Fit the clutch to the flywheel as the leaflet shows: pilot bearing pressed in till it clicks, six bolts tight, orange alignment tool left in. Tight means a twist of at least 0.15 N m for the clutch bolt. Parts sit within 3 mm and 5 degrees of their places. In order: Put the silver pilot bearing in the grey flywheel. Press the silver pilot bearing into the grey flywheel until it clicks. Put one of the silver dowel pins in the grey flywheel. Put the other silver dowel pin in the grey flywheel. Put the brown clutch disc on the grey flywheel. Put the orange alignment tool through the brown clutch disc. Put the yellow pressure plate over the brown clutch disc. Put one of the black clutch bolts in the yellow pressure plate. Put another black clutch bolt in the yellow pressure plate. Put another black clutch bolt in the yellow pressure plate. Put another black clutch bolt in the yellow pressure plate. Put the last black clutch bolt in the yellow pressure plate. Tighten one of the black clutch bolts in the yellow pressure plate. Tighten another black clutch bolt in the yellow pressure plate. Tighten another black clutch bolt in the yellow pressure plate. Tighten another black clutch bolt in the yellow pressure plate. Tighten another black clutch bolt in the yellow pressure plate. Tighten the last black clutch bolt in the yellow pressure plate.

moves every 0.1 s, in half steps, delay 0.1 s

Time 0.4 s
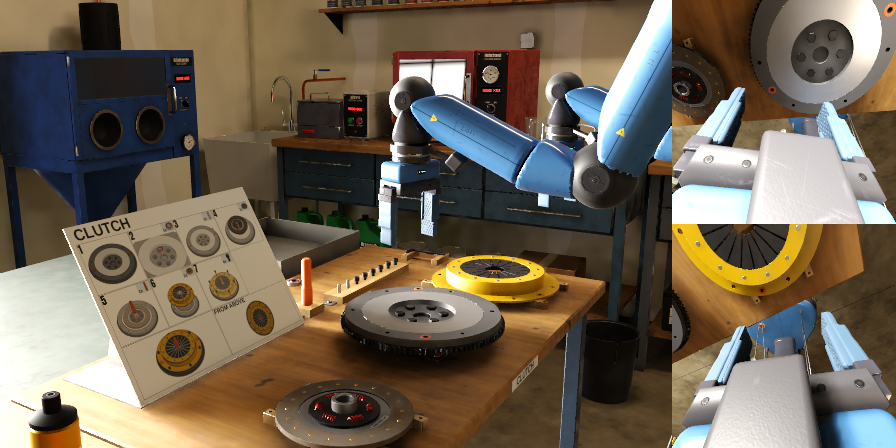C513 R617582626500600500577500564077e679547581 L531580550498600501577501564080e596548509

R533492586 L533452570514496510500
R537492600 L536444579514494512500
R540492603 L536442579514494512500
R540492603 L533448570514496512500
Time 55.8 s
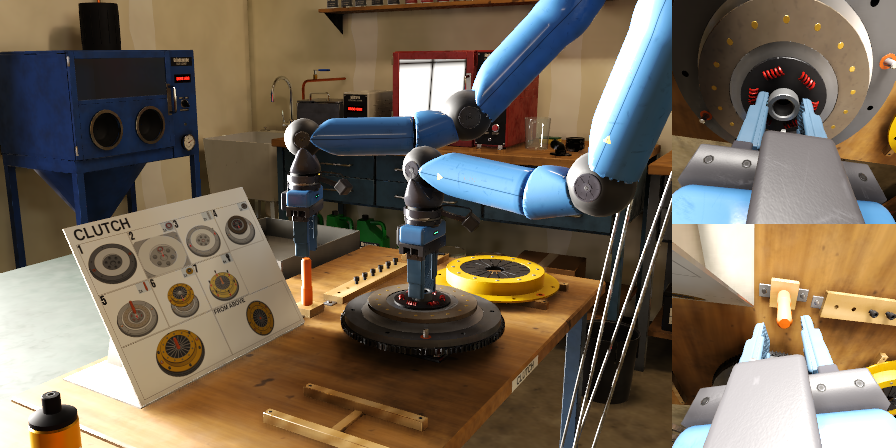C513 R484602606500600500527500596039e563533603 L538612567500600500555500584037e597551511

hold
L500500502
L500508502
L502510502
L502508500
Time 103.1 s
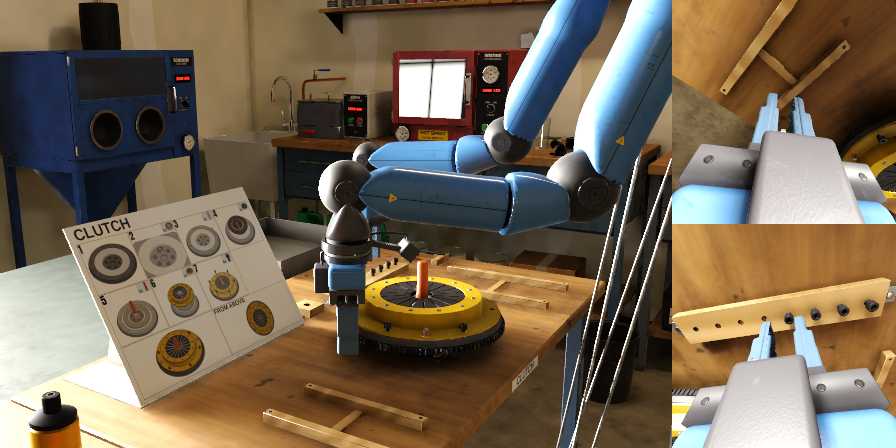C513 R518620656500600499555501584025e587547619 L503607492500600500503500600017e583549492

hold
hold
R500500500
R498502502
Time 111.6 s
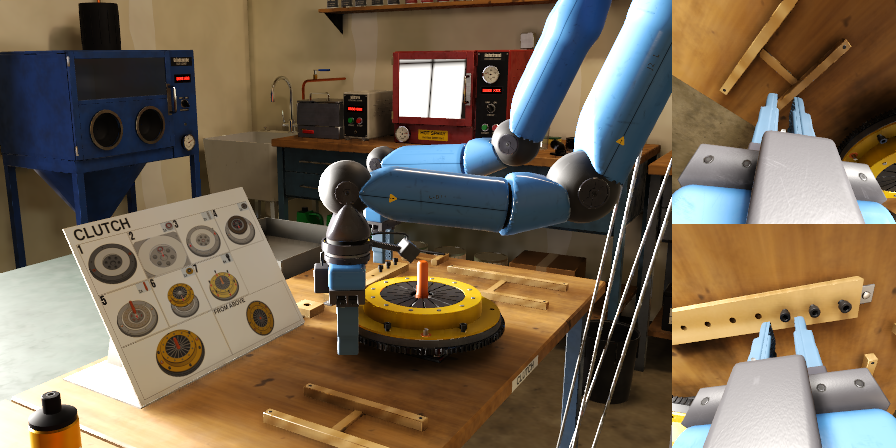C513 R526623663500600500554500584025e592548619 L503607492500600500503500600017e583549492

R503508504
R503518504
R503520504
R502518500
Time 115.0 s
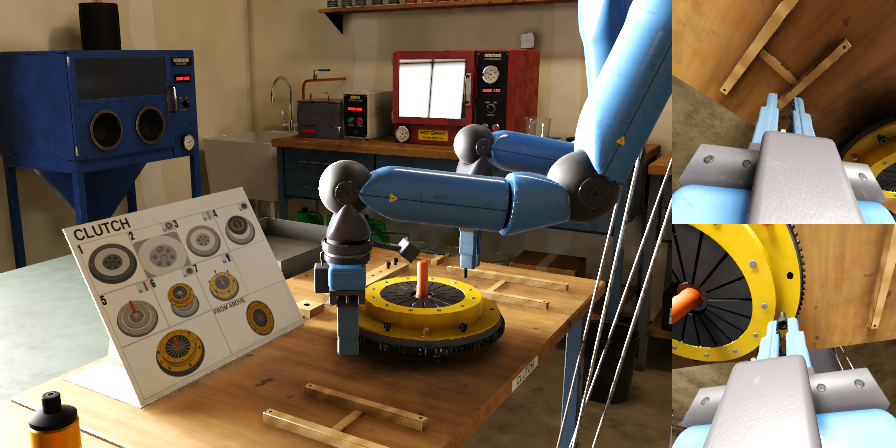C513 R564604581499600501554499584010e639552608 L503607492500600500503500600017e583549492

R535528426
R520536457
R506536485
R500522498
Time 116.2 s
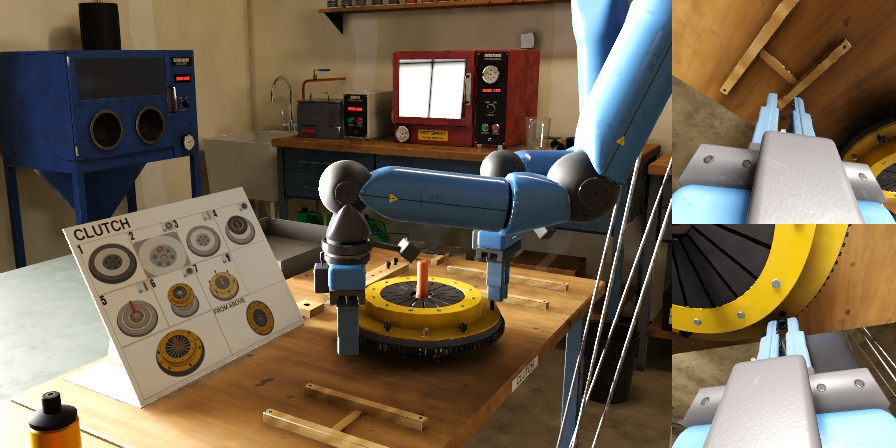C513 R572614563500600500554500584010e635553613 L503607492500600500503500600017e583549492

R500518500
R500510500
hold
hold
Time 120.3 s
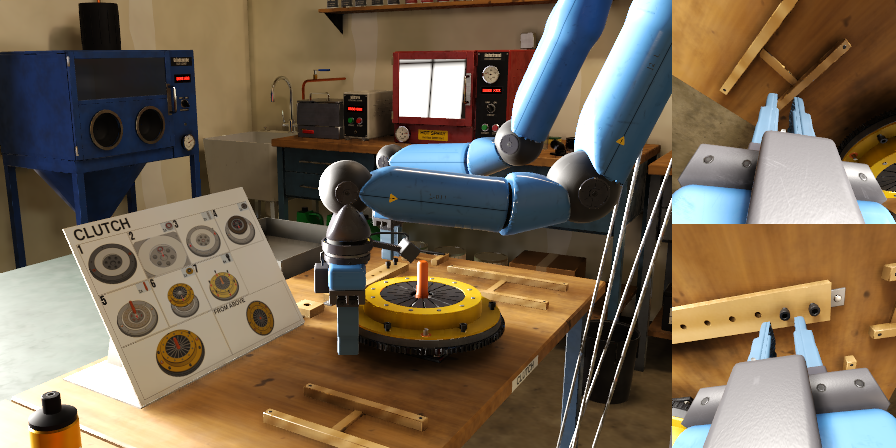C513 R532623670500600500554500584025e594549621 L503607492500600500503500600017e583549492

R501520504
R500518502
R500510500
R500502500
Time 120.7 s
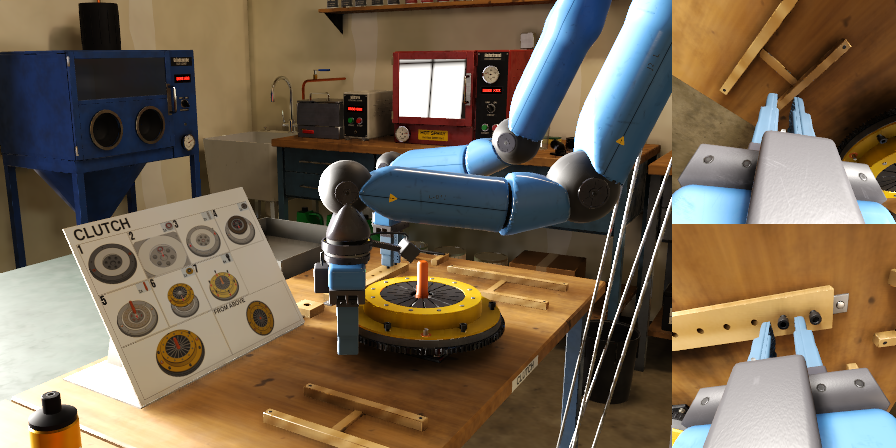C513 R532628671500600500554500584025e592548622 L503607492500600500503500600017e583549492

hold
R500500500500500500474
hold
hold
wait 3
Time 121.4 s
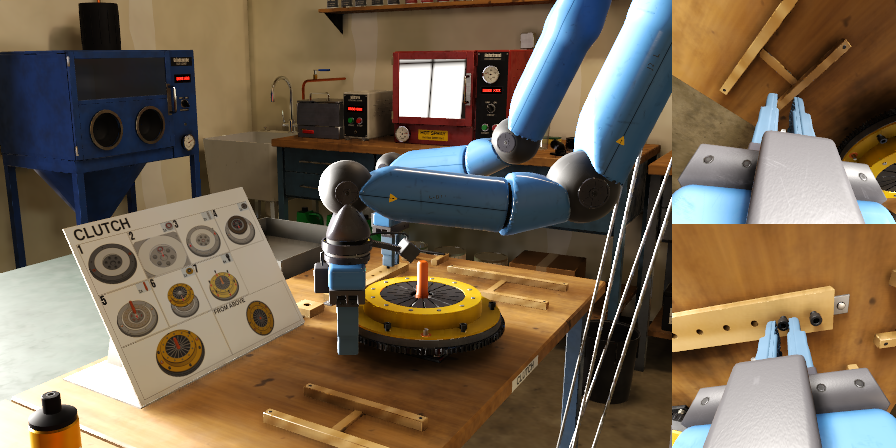C513 R532628671500600500554500584013e592548622 L503607492500600500503500600017e583549492

hold
hold
R500482500
R502460498
R509438478
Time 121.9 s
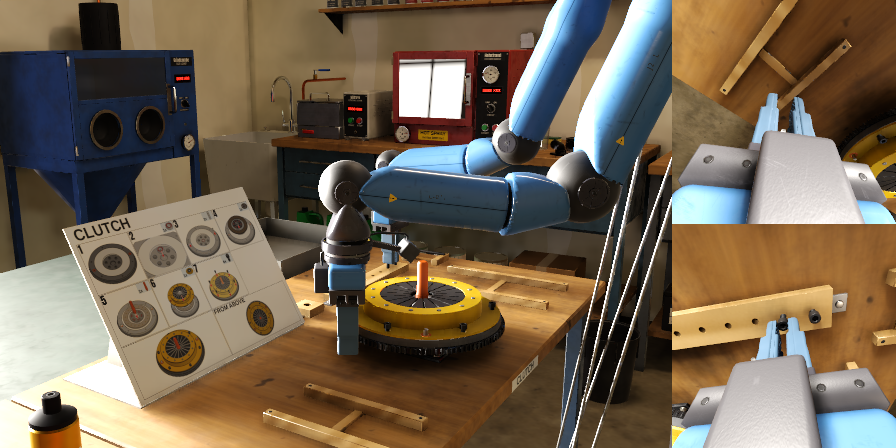C513 R532625671500600500554500584011e593548622 L503607492500600500503500600017e583549492

R517424455500498498500
R526422429500494498500
R535432410498488500500
R540456393498478500500
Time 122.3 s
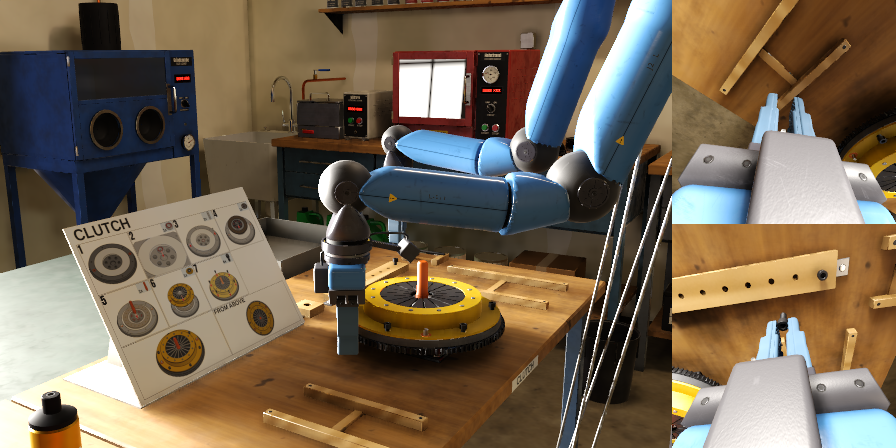C513 R536609659500600501552500586011e600552615 L503607492500600500503500600017e583549492

R543480384500470498500
R544492380500466498500
R544496380498466498500
R544498380498466500500
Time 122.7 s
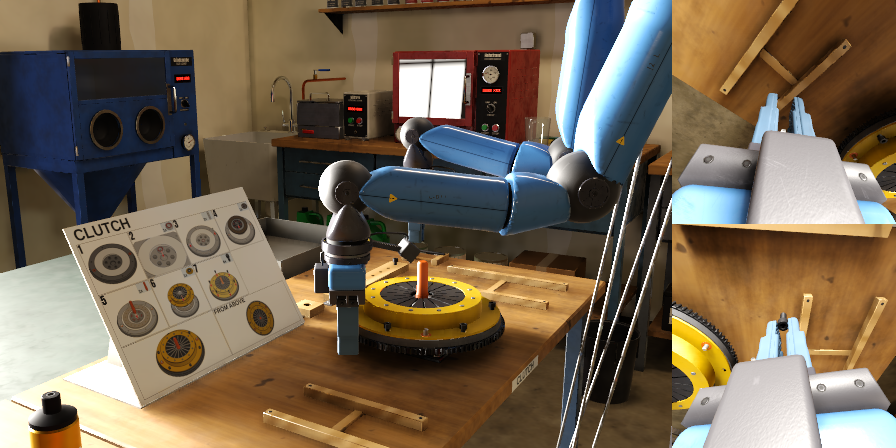C513 R544605634500600501532499595011e615555603 L503607492500600500503500600017e583549492

R544496380498464500500
R546496380498464500500
R543500384498466500500
R537512399498470498500
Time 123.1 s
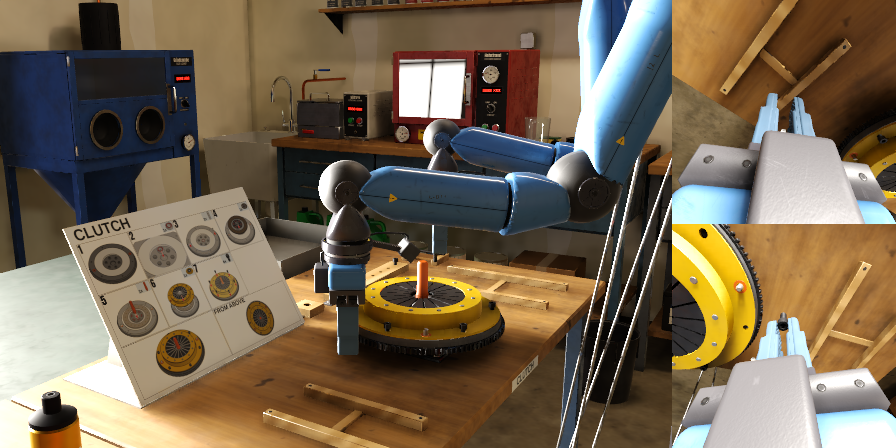C513 R553604608500600501506499600011e631554599 L503607492500600500503500600017e583549492

R530526421498476498500
R517536455
R506538483498496500500
R499524496
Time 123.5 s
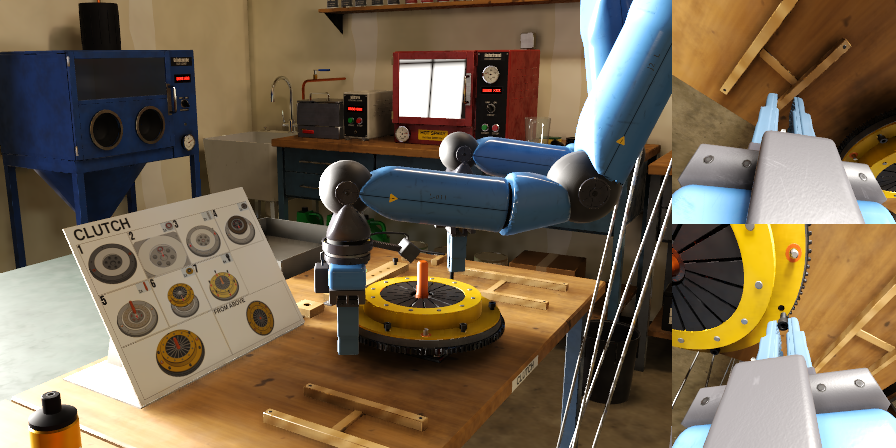C513 R558609594500600500493500600011e638553603 L503607492500600500503500600017e583549492

R500508500
hold
hold
R502506500
R502512500
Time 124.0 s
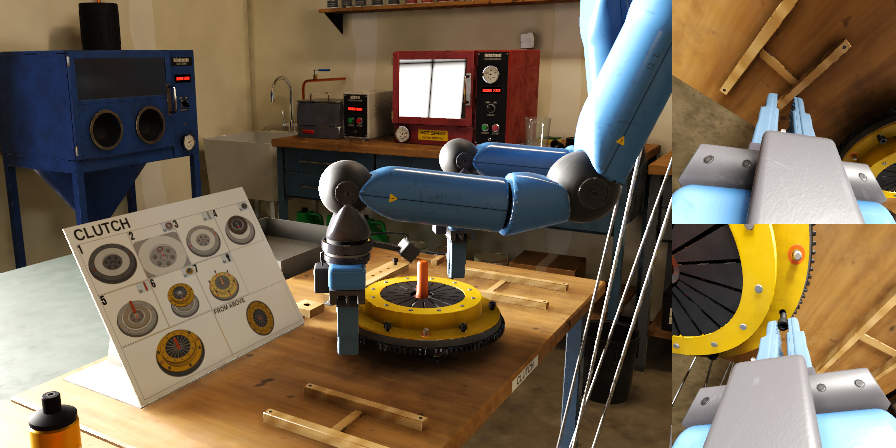C513 R558612594500600500492500600011e638553603 L503607492500600500503500600017e583549492

R500514500
R500516500
R500518500
R500516500
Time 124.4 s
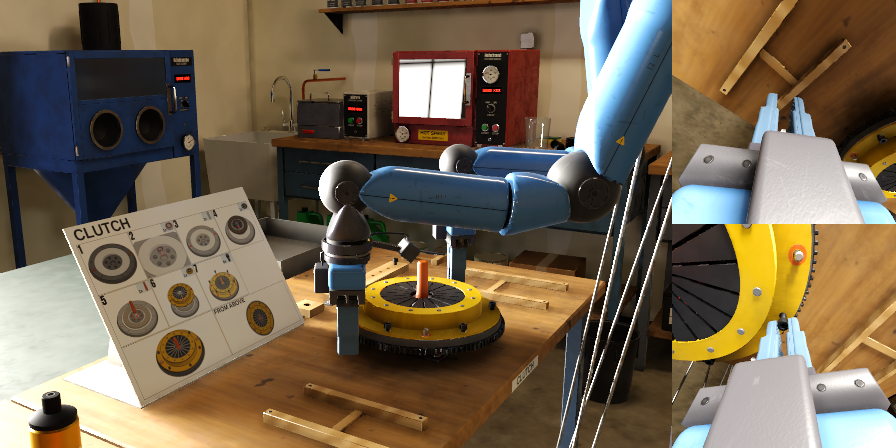C513 R558615594500600500492500600011e638553603 L503607492500600500503500600017e583549492

R500508500
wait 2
R502502500500500500510
R502502500500500500506
hold
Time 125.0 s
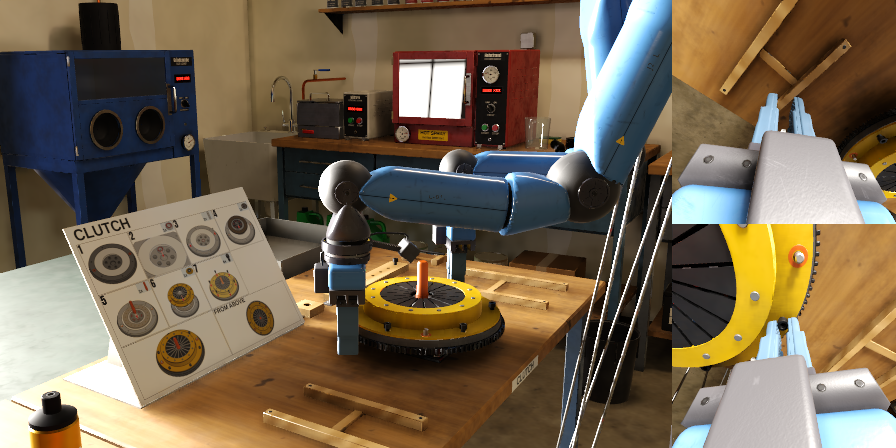C513 R558617594499600500492500600011e638553603 L503607492500600500503500600017e583549492

hold
hold
hold
R498490500
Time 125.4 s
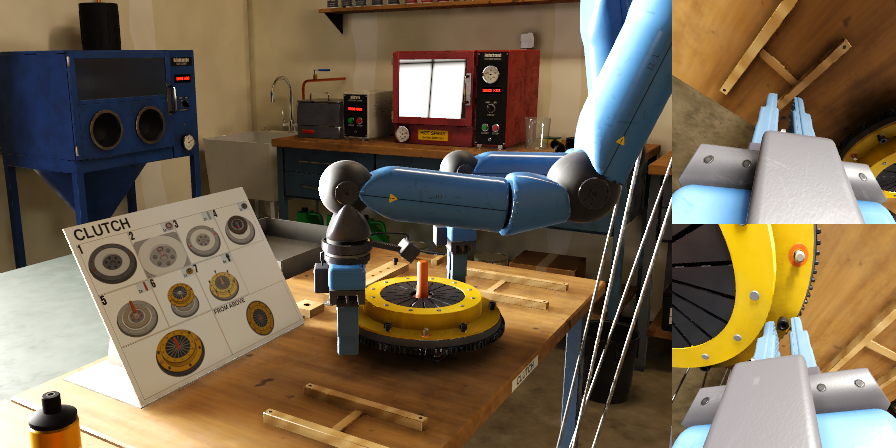C513 R558617594500600500492500600017e638553603 L503607492500600500503500600017e583549492

R498476500
R499458506500502500509
R496438517500504500500
R486446543500512500500
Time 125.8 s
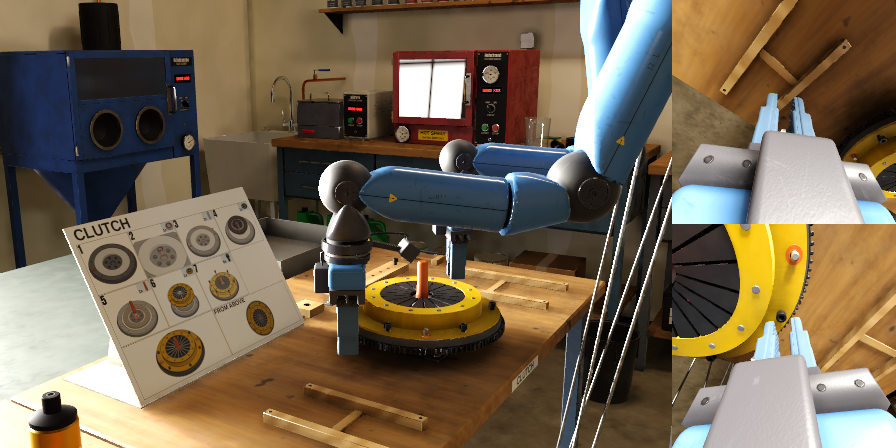C513 R558610595499600500493500600020e638553602 L503607492500600500503500600017e583549492

R474476581500524498500
R466500606500532498500
R463508615500534500500
R463508615502534500500
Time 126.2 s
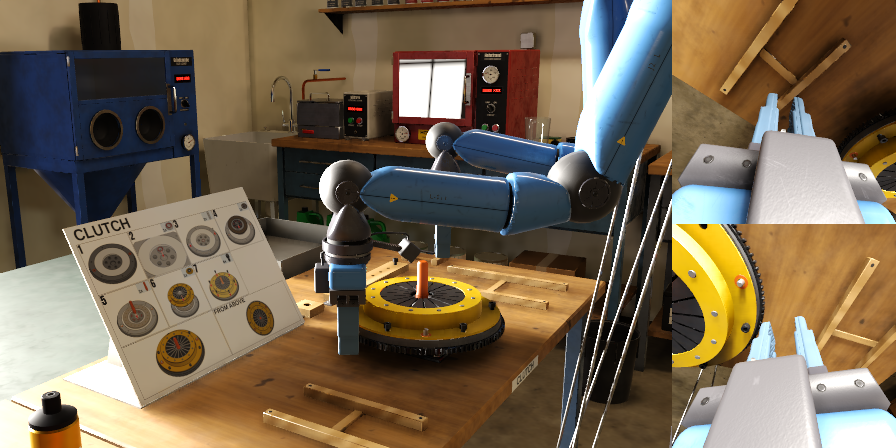C513 R553606613500600499512501599026e632554599 L503607492500600500503500600017e583549492

R463506615502532500500
R465506615502532500500
R465508615502534500500
R465510615502532500500
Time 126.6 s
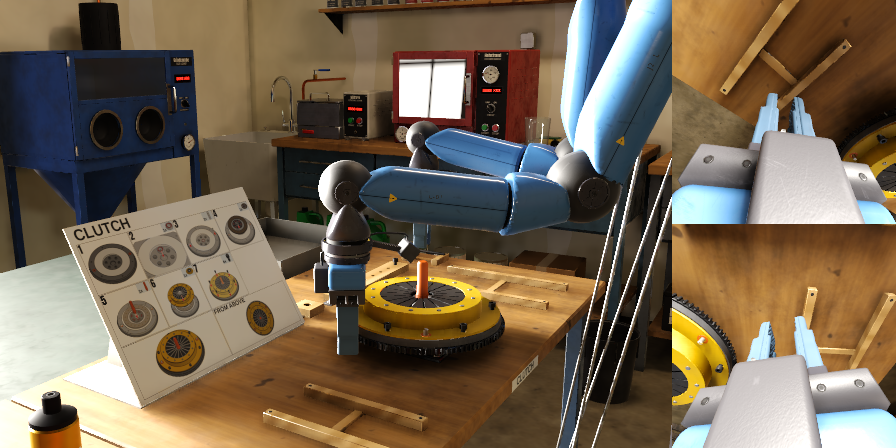C513 R545607638500600499536501593026e618555601 L503607492500600500503500600017e583549492

R463514615502530500500
R464524613502522500500
R466536608502512500500
R469544600502506500500
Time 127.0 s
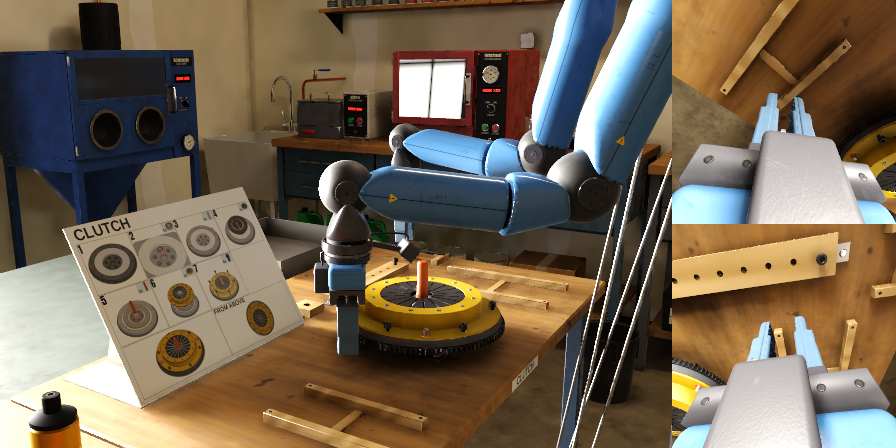C513 R538611663500600499553501585026e603553613 L503607492500600500503500600017e583549492

R471544587
R479540564
R489536534
R498526510
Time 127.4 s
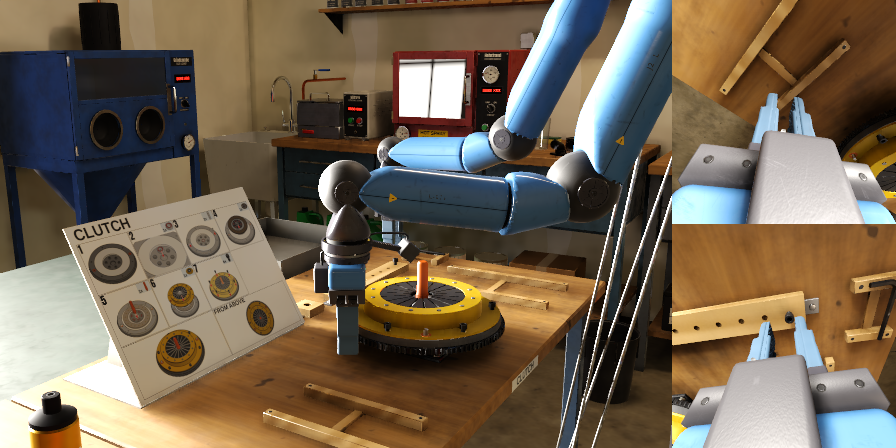C513 R533621679500600499554501584026e592547626 L503607492500600500503500600017e583549492

R500512500
hold
hold
hold
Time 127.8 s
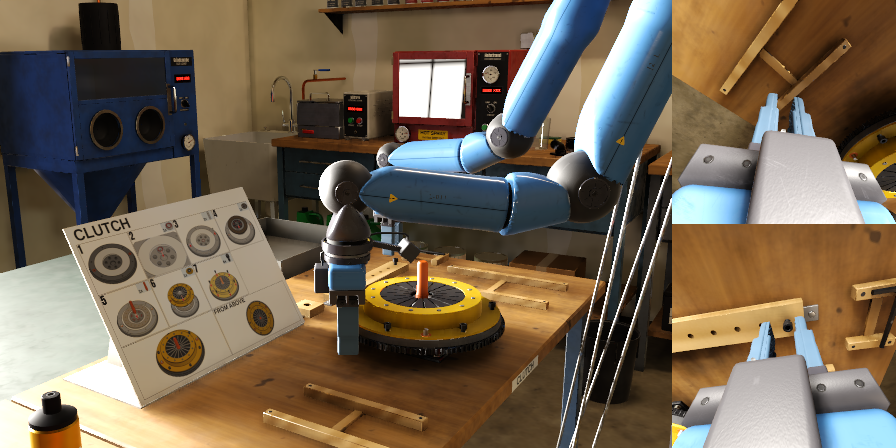C513 R533623680500600500554500584026e590546627 L503607492500600500503500600017e583549492

R501508504
R503516506
R503520504
R502518500
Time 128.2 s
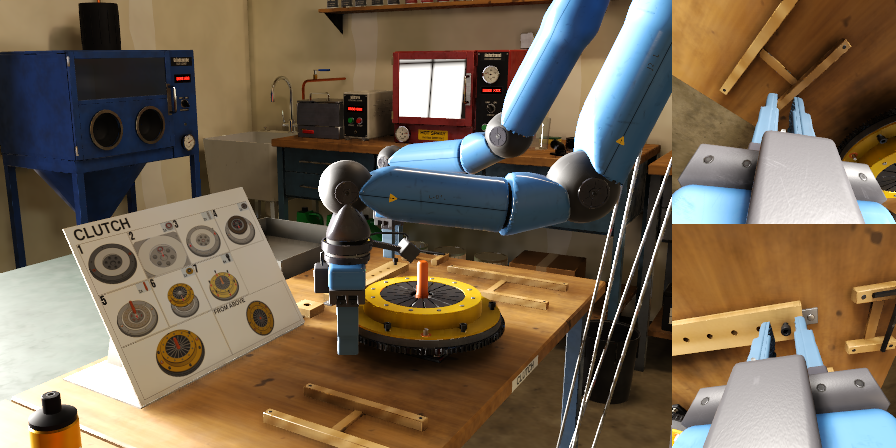C513 R533626680500600500554500584026e590546628 L503607492500600500503500600017e583549492

R500510500
R500502500
hold
R500500500500500500473
R500500500
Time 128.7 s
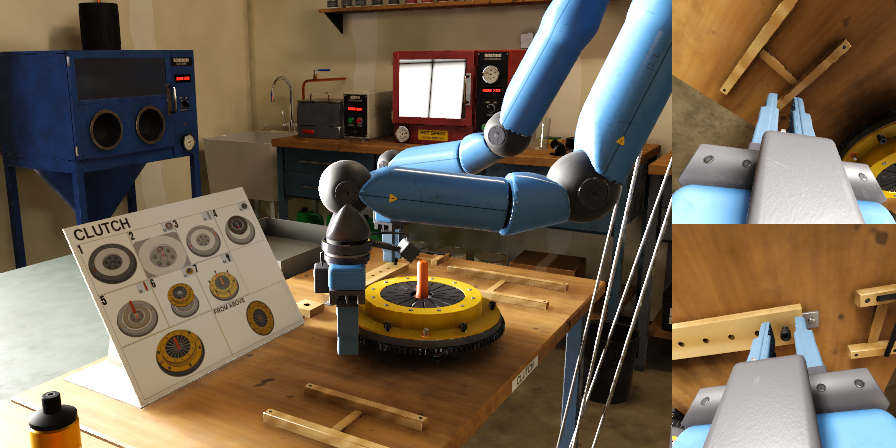C513 R533628680500600500554500584026e589545628 L503607492500600500503500600017e583549492

hold
hold
hold
hold
hold
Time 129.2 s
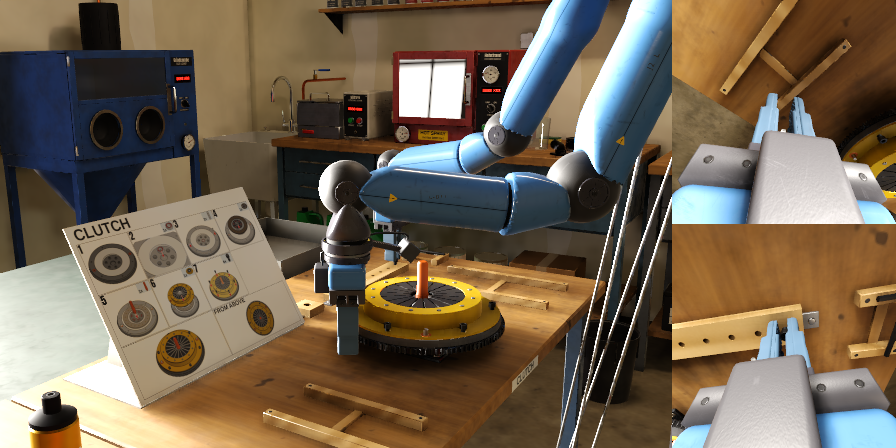C513 R533628680500600500554500584010e589545629 L503607492500600500503500600017e583549492

hold
R500484500 L512500510500496500500
R499466496 L526500524500494500500
R499446482 L542500540500490500500
R498432462 L559498554500484500500
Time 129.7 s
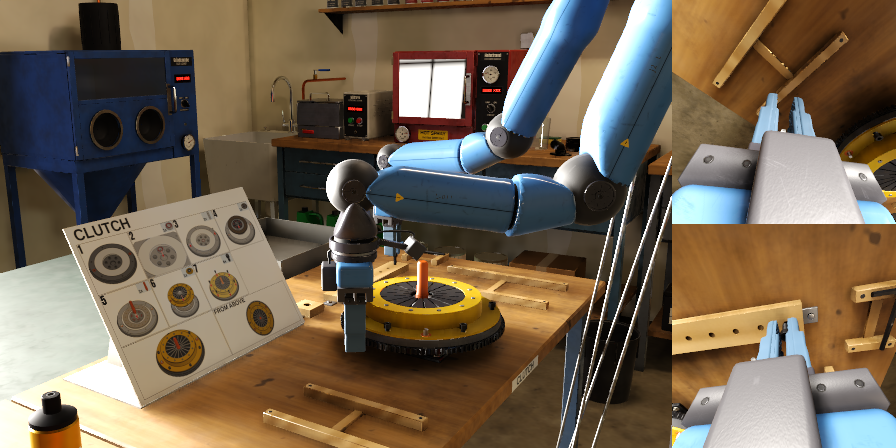C513 R533623680500600500554500584010e590546627 L507607496500600500500500600017e586550493

R497426438500496500500 L568500562500480500500
R493428416500488500500 L573500566500480500500
R489450399500476500500 L573500568502480500500
R487474387498464500500 L573500570502480500500
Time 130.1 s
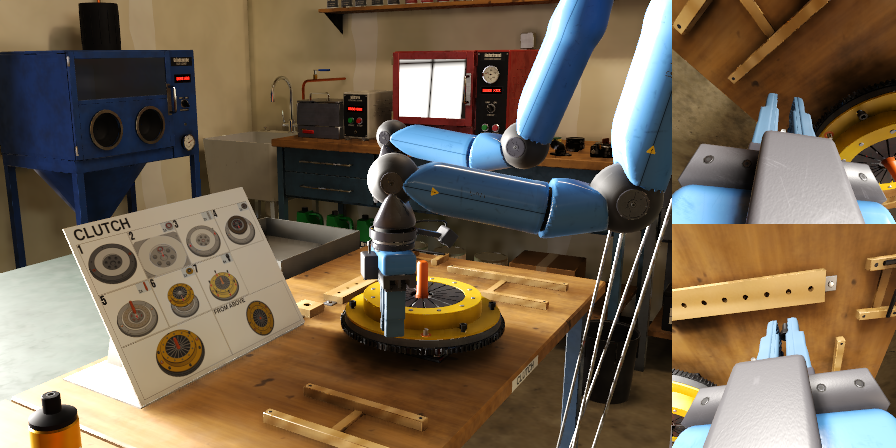C513 R531607665499600501549500587010e596550619 L522607509500600500485500599017e599553495

R488488382498456498500 L571502570500480498500
R488494382500452498500 L571502570500478498500
R488498382498452500500 L573500570502478500500
R488498380498452500500 L573500570502480500500
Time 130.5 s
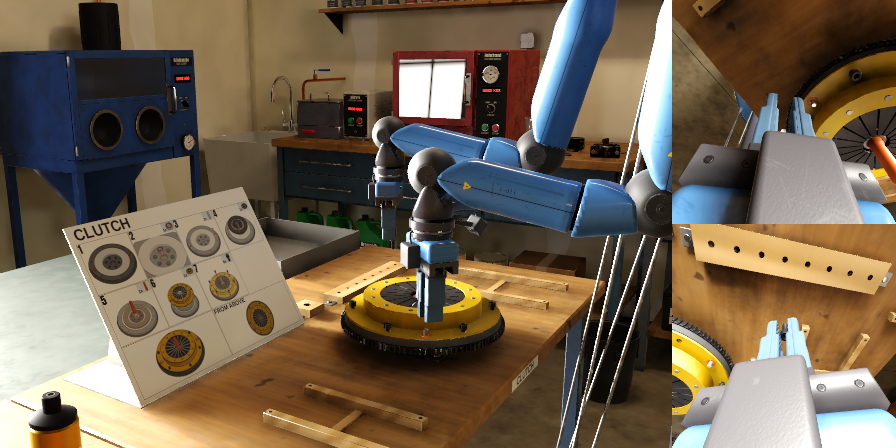C513 R528605640500600501518499598010e601553609 L538607524500600499469501595017e611555495

R488496380498450500500 L568500564502482500500
R488496380498450500500 L561504557502482498500
R486496381498452500500 L540514538502488498500
R487500385500454500500 L517524518
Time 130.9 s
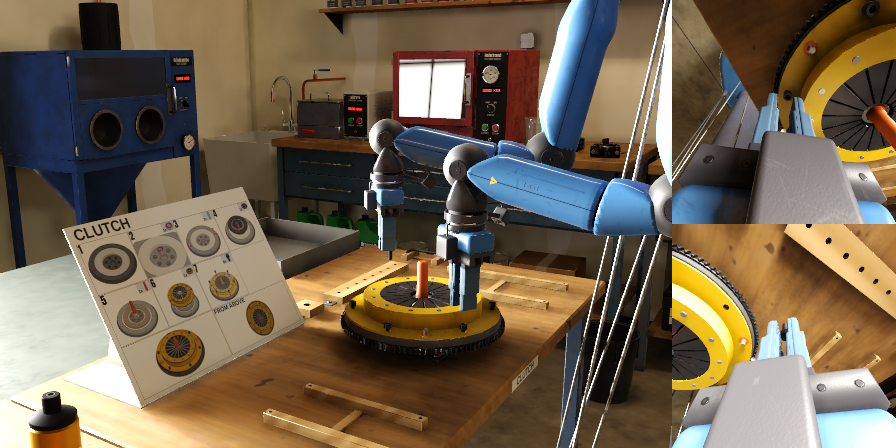C513 R525604617500600500485500599010e604554603 L552607536500600500458500591017e618555492

R487514403500460500500 L503518506
R491530429498470498500 L500506502
R496536460498484500500
R498534488
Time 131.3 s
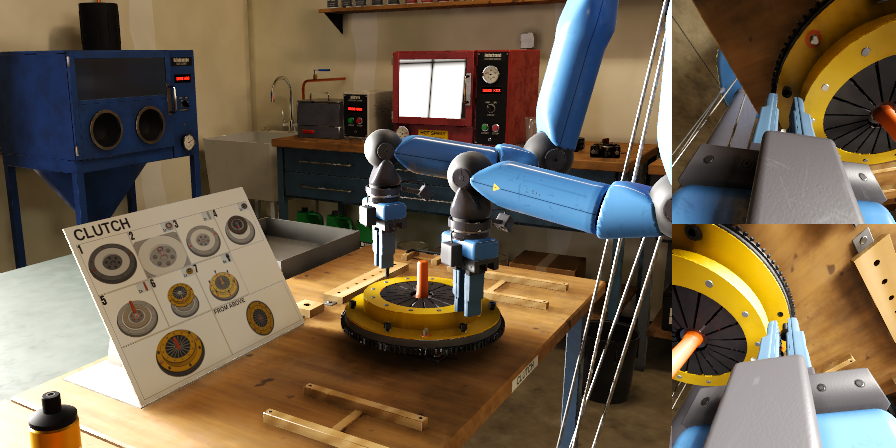C513 R522608595500600500456500590010e602553600 L554610538500600500456500590017e618555491

R502520500
hold
R500500500
hold
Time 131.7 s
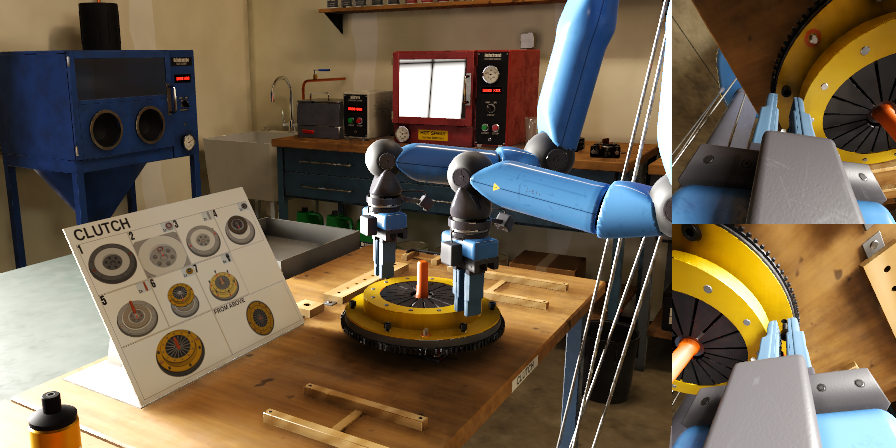C513 R522611595499600500456500590010e603553599 L554610538500600500456500590017e618555491

hold
R498504498
R497510496
R500514498
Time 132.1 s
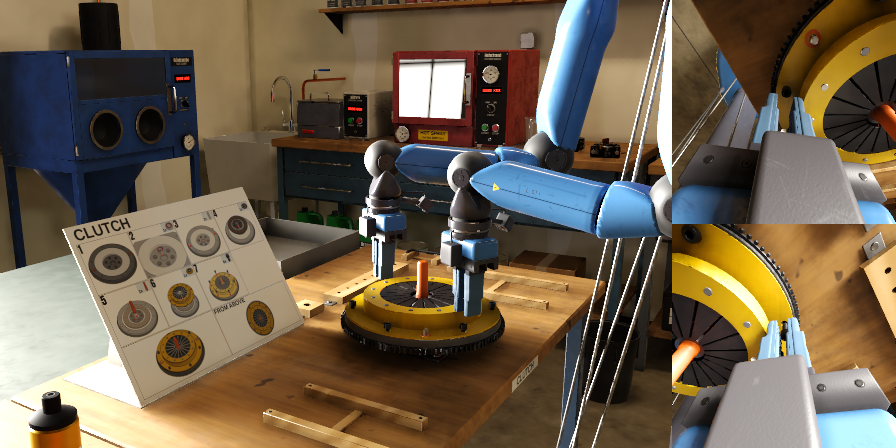C513 R522612595500600500456500590010e602553599 L554610538500600500456500590017e618555491

R500518500
R500518500
R500518500
hold
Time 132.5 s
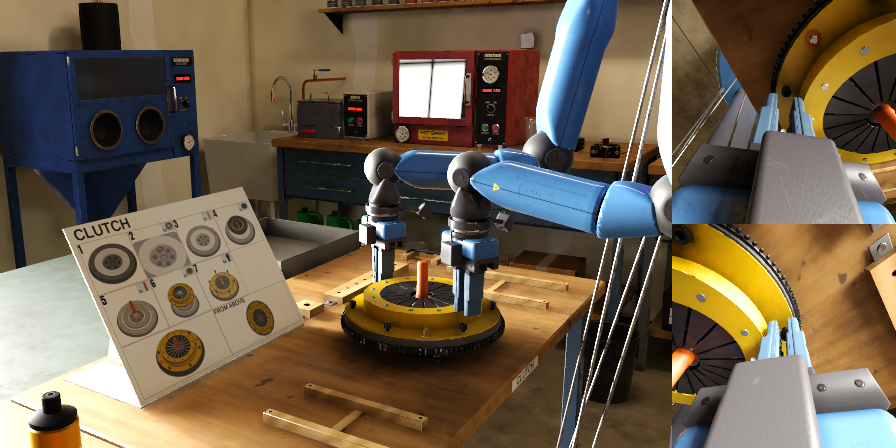C513 R522616594500600500456500590011e602553599 L554610538500600500456500590017e618555491

hold
hold
L501512504
L501522506
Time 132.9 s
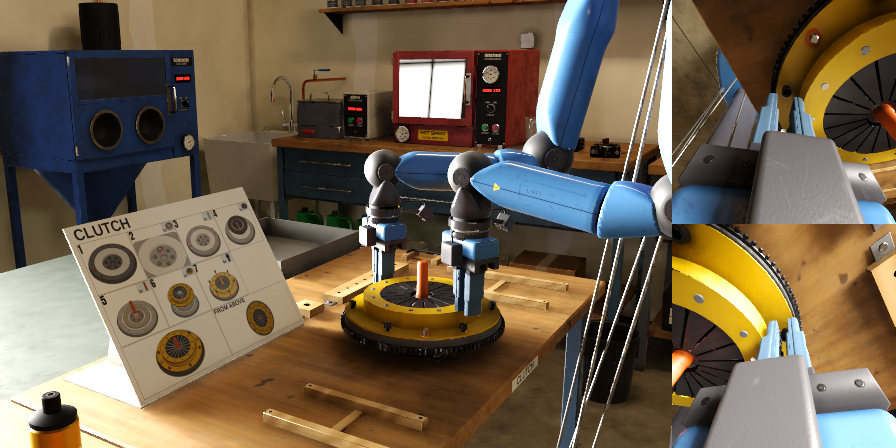C513 R522616595500600500456500590010e602553599 L554611538500600500456500590017e618555491

L501528504
L500526502500500500483
L500516500
hold
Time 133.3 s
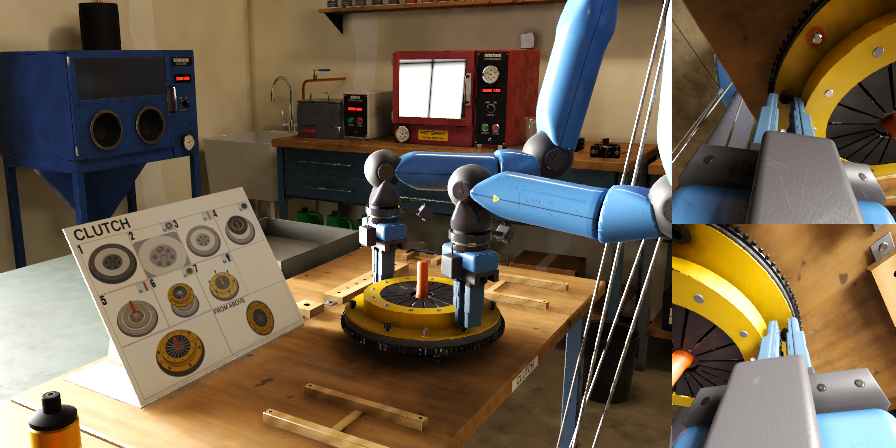C513 R522616595500600500456500590010e602553599 L555616539500600500456500590017e618555491

hold
hold
hold
R500504500500508500500 L500500498500508500500
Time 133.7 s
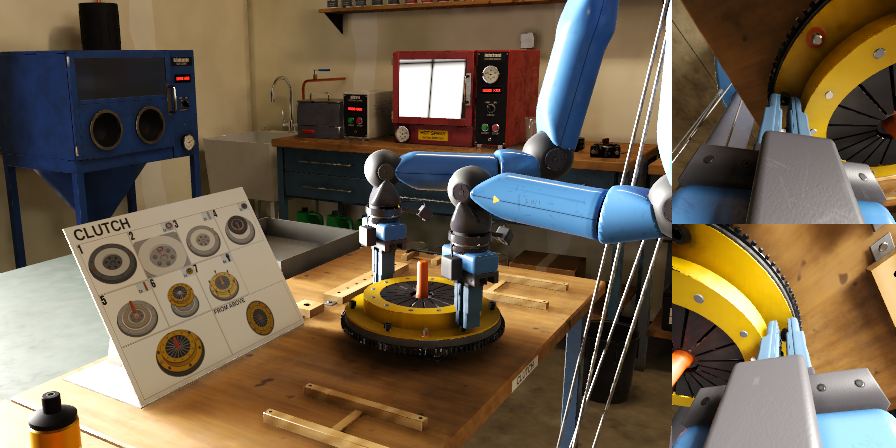C513 R522616595500600500456500590010e602553599 L555616539500600500456500590011e618555491

R498504502500550500500 L499500496500548500500
R497504505500594500500 L501500494500594500500
R499504506500614500500 L499500492500614502500
R501504506498620500500 L497500492500618500500
